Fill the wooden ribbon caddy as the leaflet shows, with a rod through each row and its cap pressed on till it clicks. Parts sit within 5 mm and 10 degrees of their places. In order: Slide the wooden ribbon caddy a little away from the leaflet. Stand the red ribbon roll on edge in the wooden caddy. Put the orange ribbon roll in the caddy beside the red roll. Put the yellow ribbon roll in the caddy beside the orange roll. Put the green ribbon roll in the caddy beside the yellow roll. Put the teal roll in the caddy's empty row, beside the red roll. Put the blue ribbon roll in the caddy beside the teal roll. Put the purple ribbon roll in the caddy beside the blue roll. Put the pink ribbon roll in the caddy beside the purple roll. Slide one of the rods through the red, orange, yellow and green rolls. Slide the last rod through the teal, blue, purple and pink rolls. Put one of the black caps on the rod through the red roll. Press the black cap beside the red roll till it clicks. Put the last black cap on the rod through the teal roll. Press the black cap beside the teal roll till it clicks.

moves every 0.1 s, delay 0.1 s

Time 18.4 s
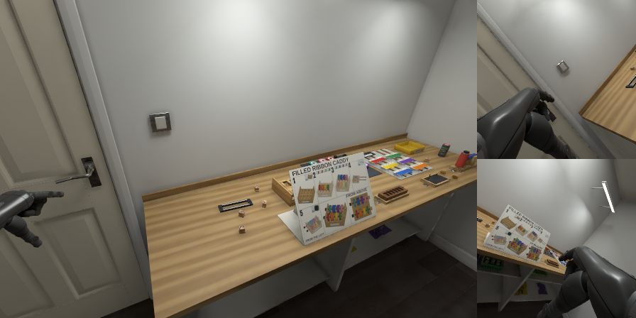C528 R632608306504582557507443582072t515488623i515605624m506544574r490540566l479539560e613609192 L384590347504582557493557418072t515512623i515395624m506456574r490460566l478461560e384610237 E505528

B516434549
B515439546
B514441545
B513444542
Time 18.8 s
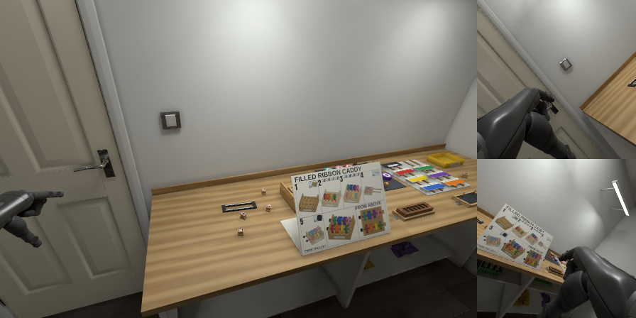C528 R632609306504582557507443582072t515488623i515605624m506544574r490540566l479539560e612609192 L384590347504582557493557418072t515512623i515395624m506456574r490460566l478461560e384610237 E505528

B512447539
B510453535
B509457532
B508462528
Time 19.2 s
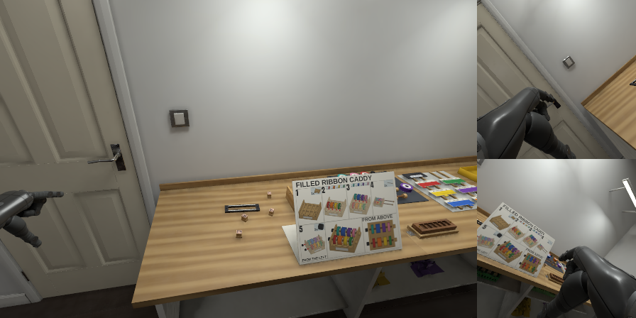C528 R632609306504582557507443582072t515488623i515605624m506544574r490540566l479539560e610609190 L384590347504582557493557418072t515512623i515395624m506456574r490460566l478461560e382610237 E505528

B507466525
B506472521
B505478516
B504483512
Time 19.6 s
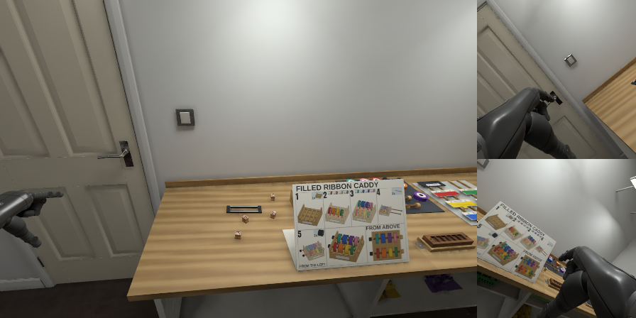C528 R632609305504582557507443582072t515488623i515605624m506544574r490540566l479539560e609609190 L384590347504582557493557418072t515512623i515395624m506456574r490460566l478461560e382610238 E505528

B502489508
hold
B500497502
B501494504
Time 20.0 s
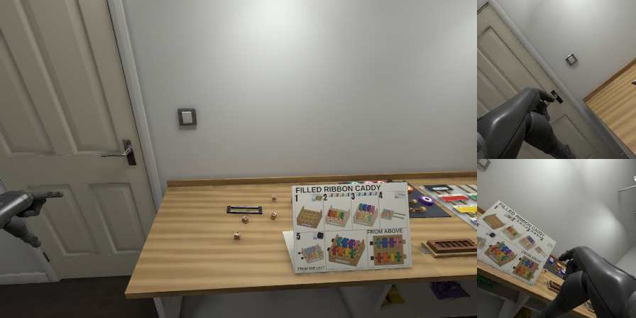C528 R631608305504582557507443582072t515488623i515605624m506544574r490540566l479539560e608609189 L384590347504582557493557418072t515512623i515395624m506456574r490460566l478461560e381610238 E505528

B502488509
B504483513
B505477517
B506471520
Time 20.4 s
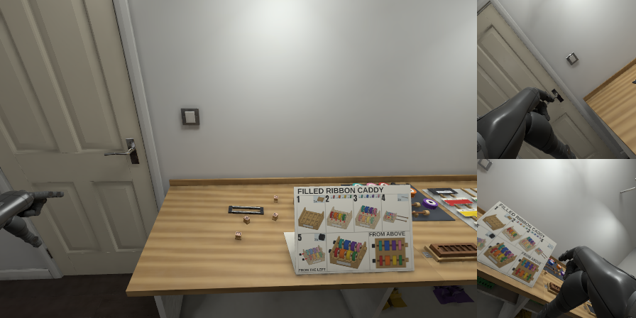C528 R633608306505582557507443582072t515488623i515605624m506544574r490540566l479539560e610609189 L385590347505582557494557418072t515512623i515395624m506456574r490460566l478461560e382610239 E505528

B507466524
B508461527
B509457531
B510453534
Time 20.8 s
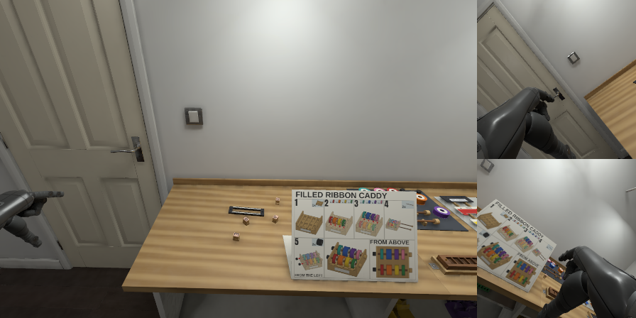C528 R632608306505582557506443582072t515488623i515605624m506544574r490540566l479539560e612609191 L385590347505582557493557418072t515512623i515395624m506456574r490460566l478461560e384610237 E505528

B511449537
B512445539
B513441541
B514438544
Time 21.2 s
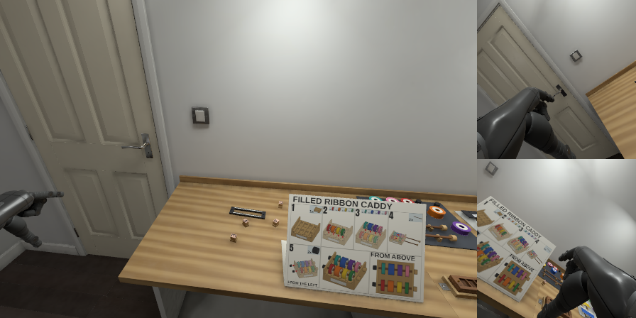C528 R632608306505582557506443582072t515488623i515605624m506544574r490540566l479539560e613609192 L385590347505582557494557418072t515512623i515395624m506456574r490460566l478461560e385610237 E505528

B515435547
B515434548
B516431550
B517429550
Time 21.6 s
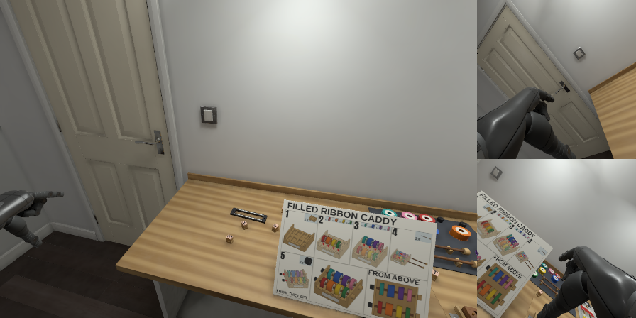C528 R632608306505582557507443582072t515488623i515605624m506544574r490540566l479539560e613609192 L384590347505582557494557418072t515512623i515395624m506456574r490460566l478461560e385610237 E505528

B517428551
B517427552
B517428552
B517429551
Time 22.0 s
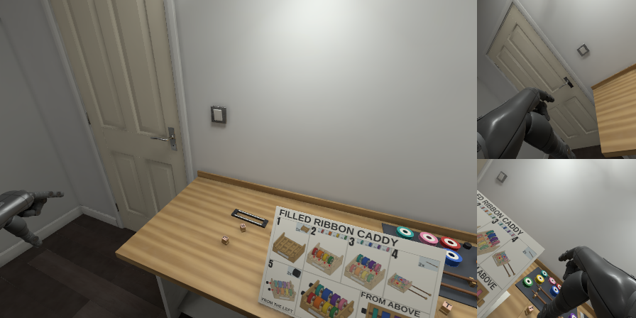C528 R632608306504582557507443582072t515488623i515605624m506544574r490540566l479539560e613609192 L384590347505582557493557418072t515512623i515395624m506456574r490460566l478461560e385610237 E505528

B516429551
B516430551
B515432549
B515433548
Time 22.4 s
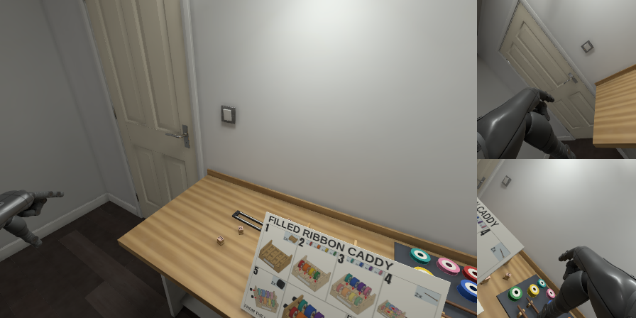C528 R632608306504582557507443582072t515488623i515605624m506544574r490540566l479539560e613609192 L384590347505582557493557418072t515512623i515395624m506456574r490460566l478461560e385610237 E505528

B514436545
B514439544
B513443541
B513445540
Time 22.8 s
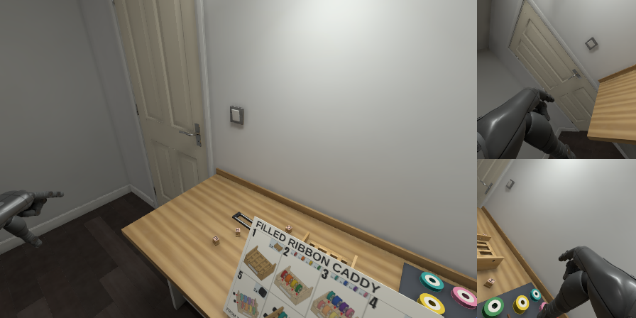C528 R632609306504582557507443582072t515488623i515605624m506544574r490540566l479539560e612609192 L384590347504582557493557418072t515512623i515395624m506456574r490460566l478461560e384610237 E505528

B511449536
B510453533
B509458530
B508462527
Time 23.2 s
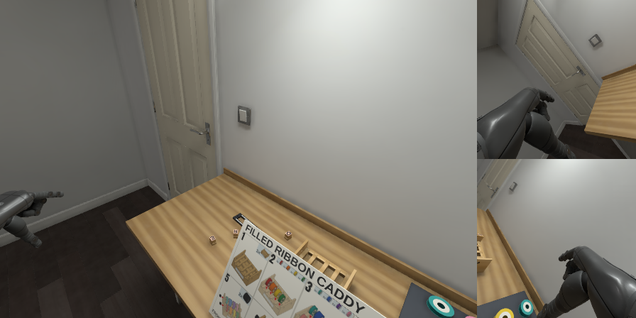C528 R632609306504582557507443582072t515488623i515605624m506544574r490540566l479539560e611609191 L384590347504582557493557418072t515512623i515395624m506456574r490460566l478461560e383610237 E505528

B507467524
B505472519
B504477516
B503484512
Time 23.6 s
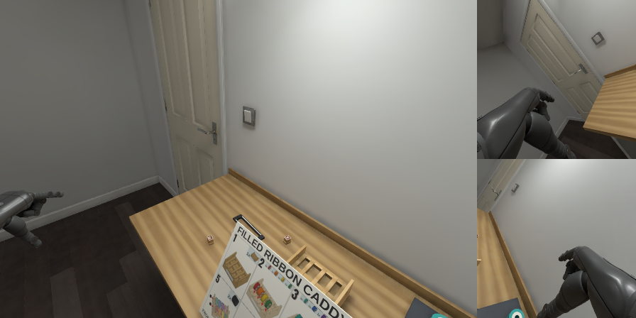C528 R632609305504582557507443582072t515488623i515605624m506544574r490540566l479539560e608609189 L384590347504582557493557418072t515512623i515395624m506456574r490460566l478461560e381610238 E505528

B503489508
B501495504
hold
hold
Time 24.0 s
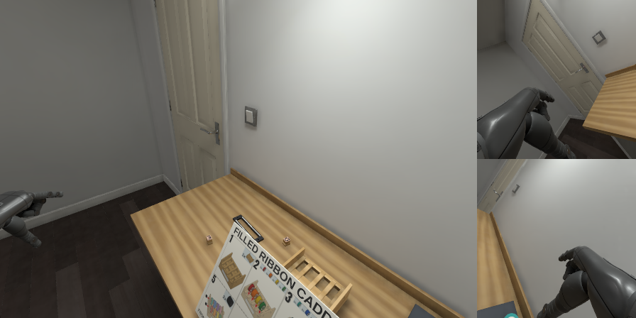C528 R632608305504582557507443582072t515488623i515605624m506544574r490540566l479539560e608609189 L384590347504582557493557418072t515512623i515395624m506456574r490460566l478461560e381610238 E505528

hold
hold
hold
hold
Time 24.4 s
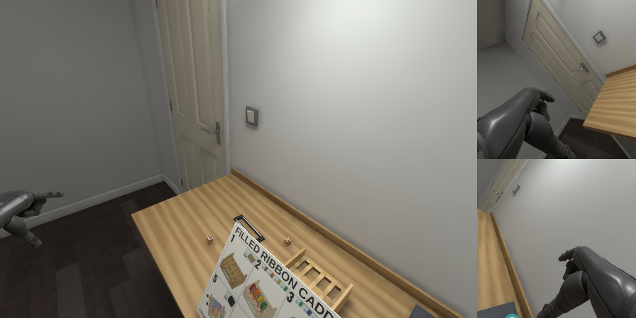C528 R632608305505582557507443582072t515488623i515605624m506544574r490540566l479539560e609609189 L384590347505582557493557418072t515512623i515395624m506456574r490460566l478461560e382610238 E505528

hold
hold
hold
E490509
E465531
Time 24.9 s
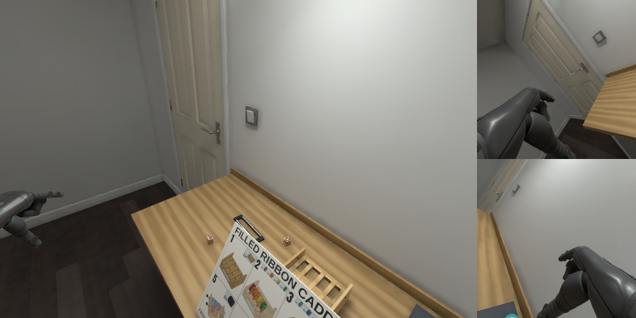C528 R631608306504582557506443582072t515488623i515605624m506544574r490540566l479539560e609609190 L384590346504582557494557418072t515512623i515395624m506456574r490460566l478461560e381610238 E504528

E435559
E413578
E412580
E433560
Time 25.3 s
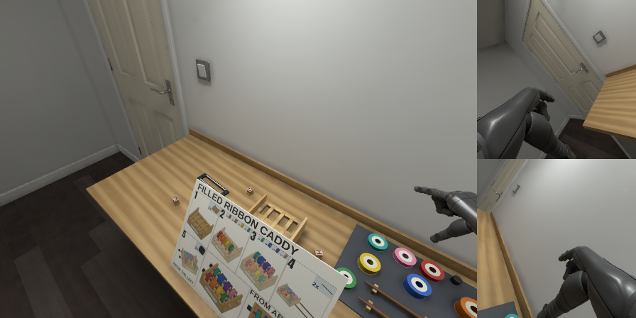C543 R602602343487582556482443580072t515488623i515605624m506544574r490540566l479539560e615603225 L354584310488582556518557420072t515512623i515395624m506456574r490460566l478461560e383604205 E488543

hold
hold
hold
hold
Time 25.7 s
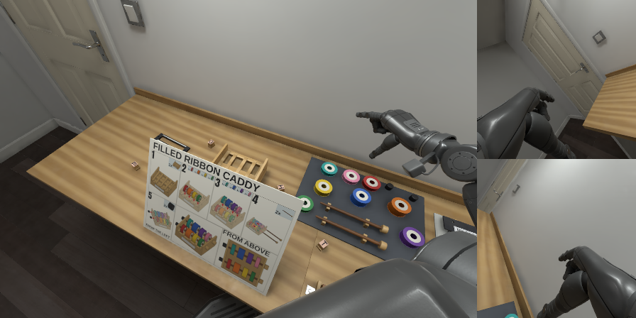C550 R586599358480582554472443577072t515488623i515605624m506544574r490540566l479539560e614600242 L344581292480582553528557423072t515512623i515395624m506456574r490460566l478461560e387601192 E480550

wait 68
R489503507493500503500t500504501i500491502
R476507514486501506500t500509502i500485502
R460509525479503509500t500511501i500484501
R451510531475506510500t500513500i500488500
